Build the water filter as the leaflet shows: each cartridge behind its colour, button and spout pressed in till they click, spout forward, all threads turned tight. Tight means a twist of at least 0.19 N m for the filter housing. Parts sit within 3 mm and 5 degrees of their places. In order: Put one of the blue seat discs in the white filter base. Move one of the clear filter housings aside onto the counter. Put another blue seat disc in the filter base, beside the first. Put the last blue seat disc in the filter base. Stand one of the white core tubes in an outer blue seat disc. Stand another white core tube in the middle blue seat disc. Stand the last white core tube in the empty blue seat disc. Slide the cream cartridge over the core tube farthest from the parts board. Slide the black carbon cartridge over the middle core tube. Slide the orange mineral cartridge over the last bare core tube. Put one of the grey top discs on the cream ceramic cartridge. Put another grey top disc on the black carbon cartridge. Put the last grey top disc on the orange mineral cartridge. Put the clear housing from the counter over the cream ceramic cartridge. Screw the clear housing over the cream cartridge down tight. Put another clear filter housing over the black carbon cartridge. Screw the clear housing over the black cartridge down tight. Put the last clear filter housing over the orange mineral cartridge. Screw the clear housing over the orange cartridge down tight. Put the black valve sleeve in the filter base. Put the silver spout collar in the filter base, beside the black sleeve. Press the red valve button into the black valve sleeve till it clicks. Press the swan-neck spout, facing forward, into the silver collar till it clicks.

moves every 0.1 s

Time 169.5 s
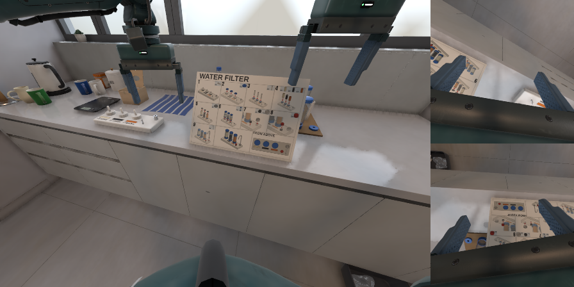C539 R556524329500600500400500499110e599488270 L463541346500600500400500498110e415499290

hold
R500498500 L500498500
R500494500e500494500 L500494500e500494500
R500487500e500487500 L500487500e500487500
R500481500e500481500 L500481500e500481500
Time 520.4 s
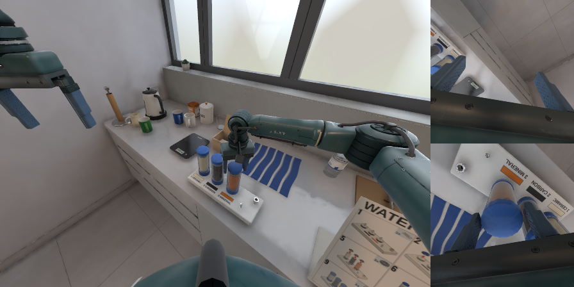C539 R521611347501600500403501475069e585550308 L421543316500600500400500498110e378512260

R500500500500452500500
R500500501500463500500
R500501500500479500500
R500502500
hold
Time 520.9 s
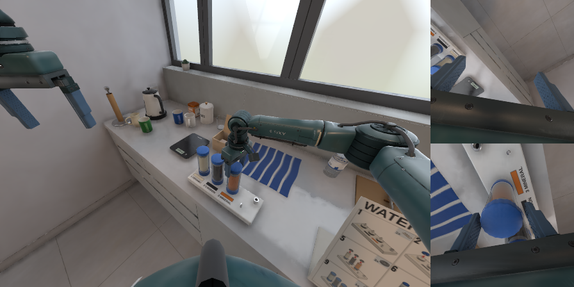C539 R521612347500600501424501435069e585550308 L421543316500600500400500498110e378512260

hold
R500500500500500500477
hold
hold
hold
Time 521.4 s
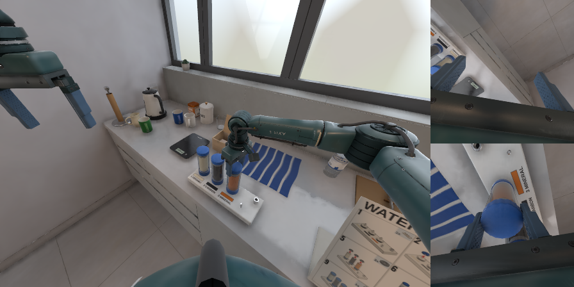C539 R521612347500600501424501435056e585550308 L421543316500600500400500498110e378512260

hold
hold
R500500500500503500500
R500500500500516500500
R500500500500531500500e500498500
R500500500500544500500
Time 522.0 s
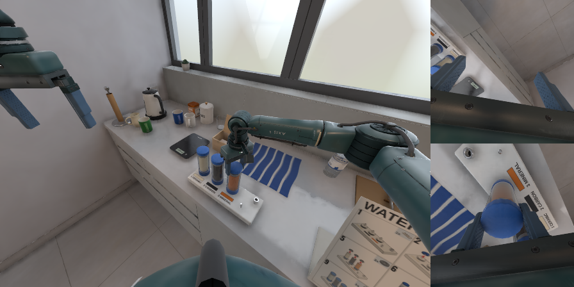C539 R521612347501600500412501453056e585550308 L421543316500600500400500499110e378512260

R500500500500553500500
R500500500501557500500
R500500500501558500500
R500500500501559500500
R500499500501559500500
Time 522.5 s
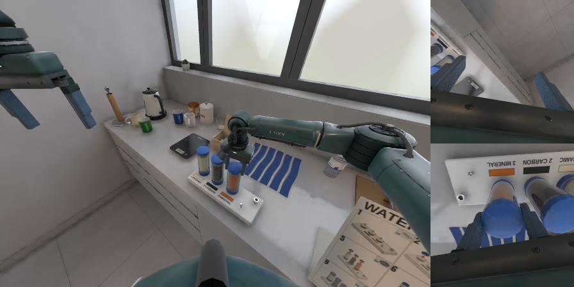C539 R521612347501600500418500558056e585551308 L421543316500600500400500498110e378512260

R500499500501558500500
R500499500501558500500
R500499500501558500500e500500500
R500499500501559500500
R500499500502559500500
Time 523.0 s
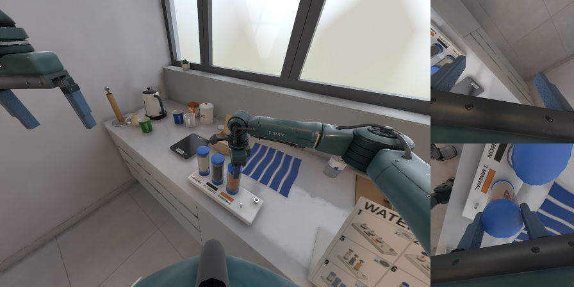C539 R521613347501600499509501600056e584552308 L421543316500600500400500499110e378512260

R500499500502558500500
R500499500502558500500
R500499500502558500500
R500499500502558499500e501497500
R500498500502558499500
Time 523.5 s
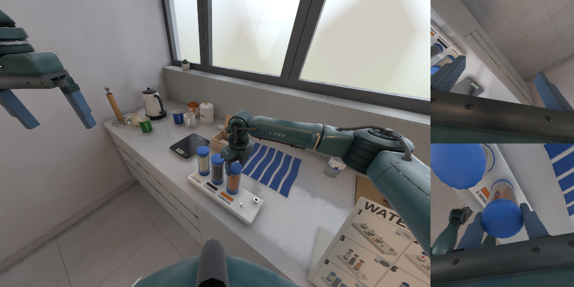C539 R521612347499600499590501543056e585553308 L421543316500600500400500498110e378512260

R500498500501558499500
R500498499501558498500
R500498499501559498500
R500498499500559499500
R500498499500558499500
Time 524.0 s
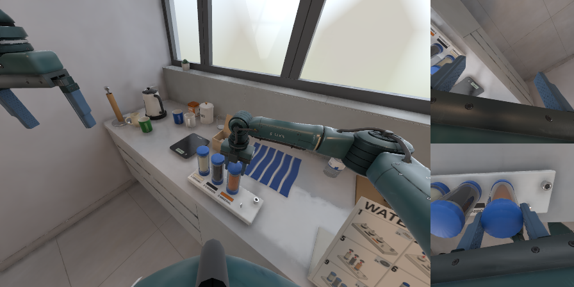C539 R521612347500600501582501443056e585554307 L421543316500600500400500498110e378512260

R500498499500558499500
R500498499500558499500
R500498499500556500500
R500498499500549500500
R500498499500538500500
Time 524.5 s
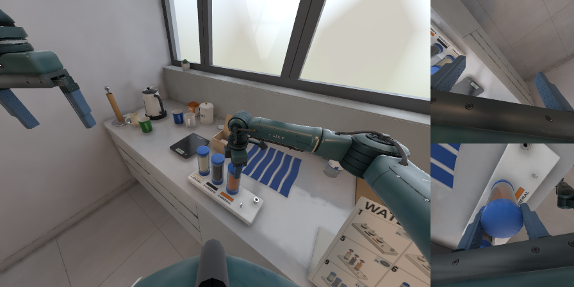C539 R521613347501600501502501400056e585556307 L421543316500600500400500499110e378512260

R500498499500521500500
hold
hold
R500497500500500500513
hold
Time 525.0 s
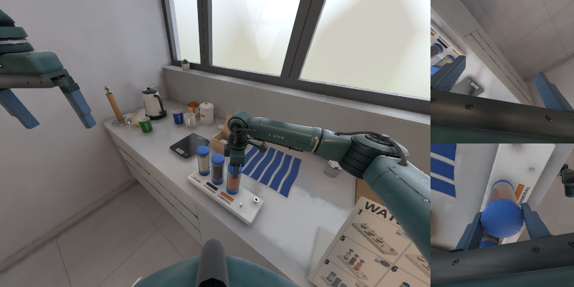C539 R521612347500600501490501401062e585557307 L421543316500600500400500499110e378512260

R500498499
hold
hold
R500501500500491500500
R500500500500477500500
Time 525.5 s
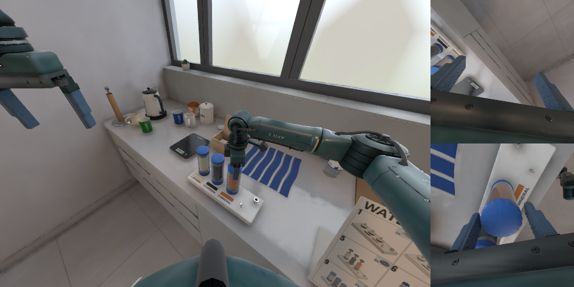C539 R521612347500600501499501400069e585556307 L421543316500600500400500498110e378512260

R500500500499462500500
R500500500499451500500
R500500500500444500500
R500500500500442500500
R500500500500441500500
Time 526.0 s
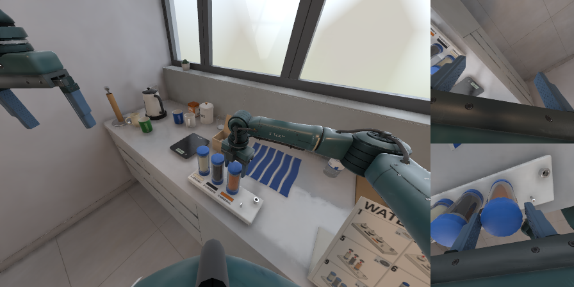C539 R521612347500600500572500431069e585555308 L421543316500600500400500498110e378512260

R500500501500442500500
R500500501500442500500
R500500500499442499500
R500500500499441499500
R500500500500442500500
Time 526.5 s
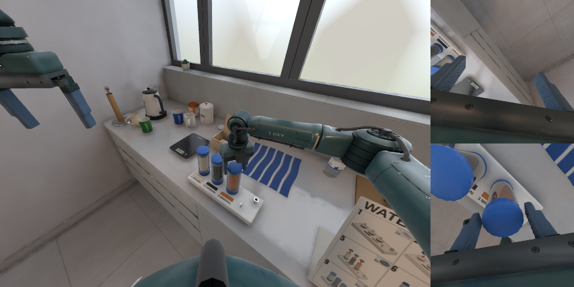C539 R521612347501600500593499537069e584553308 L421543316500600500400500498110e378512260

R500500500500442500500
R500500500499442500500
R500500500499441500500
R500500500499442500500
R500500500500442500500
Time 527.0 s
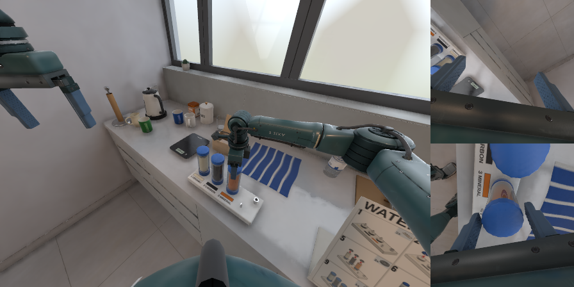C539 R521612347501600500515500599069e585552308 L421543316500600500400500499110e378512260

R500500500500442500500
R500500500500442500500
R500499500499442500500
R500499500499441500500
R500500500499441500500
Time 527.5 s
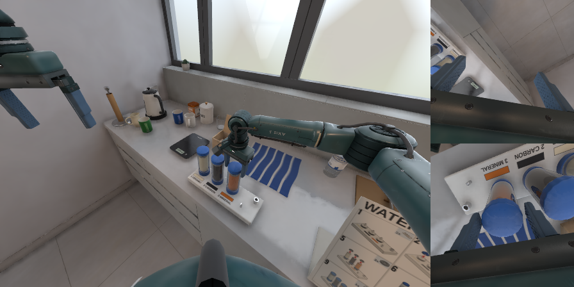C539 R521612347500600500422500563069e585551308 L421543316500600500400500498110e378512260

R500501500500442500500e499495501
R500500500500442500500
R500500500500442500500
R501500500500442499500
R500500500500447499500
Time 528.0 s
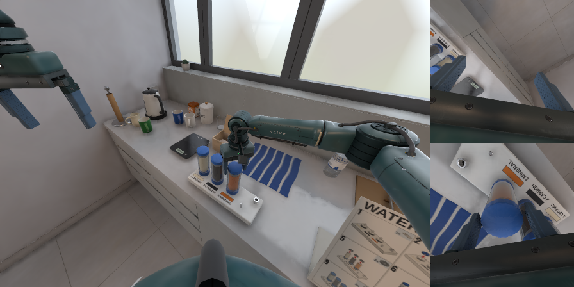C539 R521612347500600501406501465069e585550308 L421543316500600500400500499110e378512260

R500500500499456500500
R500501500499471500500
R500502500500487500500
R500502500
hold
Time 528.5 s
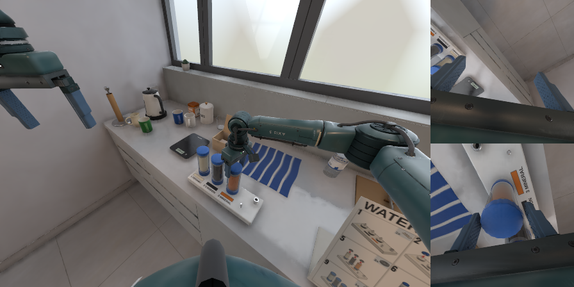C539 R521613347500600501424501435069e585550308 L421543316500600500400500498110e378512260

R500500500500500500477
hold
hold
hold
R500500500500501500500
